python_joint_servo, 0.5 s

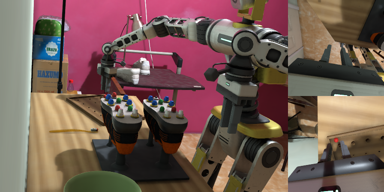R joints 75 81 -111 57 -71 59 -45, 319 -654 835, 0 -1 -100, -27 96 0, 28. L joints 47 83 -34 123 -87 103 30, 330 359 1047, 0 0 -100, -14 -99 0, 30. Torso joints 456. Base. Camera 892 1043 1350, -41 -87 -28, -91 39 12
right.servo_j([1.310, 1.415, -1.943, 0.988, -1.233, 1.031, -0.780])
right.gripper.move(0.028)
left.servo_j([0.812, 1.444, -0.595, 2.146, -1.522, 1.801, 0.522])
left.gripper.move(0.030)
torso.move(0.456)
base.move(0.000, 0.000, 0.000)

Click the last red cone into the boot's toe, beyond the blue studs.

right.servo_j([1.290, 1.403, -1.944, 0.977, -1.215, 1.015, -0.786])
left.servo_j([0.813, 1.443, -0.595, 2.145, -1.522, 1.802, 0.523])
